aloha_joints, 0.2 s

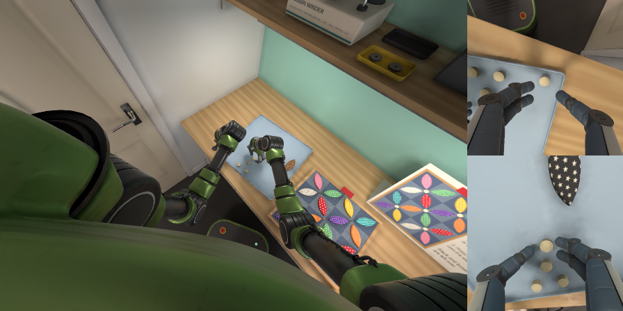R joints -28 16 76 24 -58 141, 544 63 34, 0 0 -100, -51 -86 0, 32, tips 0 -25 145, 12 24 146, -12 25 146. L joints -8 4 98 -39 -93 -105, 507 232 75, 0 0 -100, 30 95 0, 33, tips 0 25 145, 12 -25 146, -12 -25 146. Torso joints 695. Base. Camera 94 23 882, 43 16 -89, 35 -94 0
[-0.141, 0.072, 1.707, -0.689, -1.626, -1.826, 0.26, 0.000, 0.025, 0.145, 0.012, -0.025, 0.146, -0.012, -0.025, 0.146, -0.481, 0.272, 1.329, 0.413, -1.019, 2.469, 0.26, 0.000, -0.025, 0.145, 0.012, 0.024, 0.146, -0.012, 0.025, 0.146, 0.695, 0.000, 0.000, 0.000]

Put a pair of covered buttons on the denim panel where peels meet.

[-0.144, 0.094, 1.640, -0.703, -1.682, -1.690, 0.22, 0.000, 0.023, 0.145, 0.012, -0.023, 0.146, -0.012, -0.023, 0.146, -0.482, 0.272, 1.297, 0.422, -0.987, 2.453, 0.22, 0.000, -0.023, 0.145, 0.012, 0.023, 0.146, -0.012, 0.023, 0.146, 0.695, 0.000, 0.000, 0.000]
